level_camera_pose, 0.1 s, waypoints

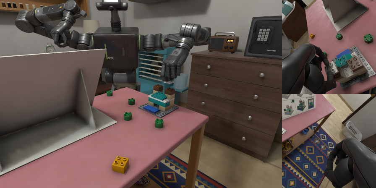R -409 84 879, 0 100 0, -53 0 -85, 0, tips 17 42 104, 19 52 106, 7 44 66, -10 42 58, -22 41 53. L 120 195 646, 0 100 0, 69 0 73, 8, tips 18 -31 107, 18 -62 108, 6 -45 63, -10 -43 56, -22 -42 51. Base. Camera 317, 0 36 93, 100 0 0
R398521470500600500447500415000t500500500i500500500m500500500r500500500l500500500 L530549411500600500569500573008t500500500i500500500m500500500r500500500l500500500 B500500500

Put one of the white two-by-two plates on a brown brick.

Rt501504498i501495498m500500499r500501498l500501498 L532553410500600500570500572000t500491496i502509495r500501501l501501500
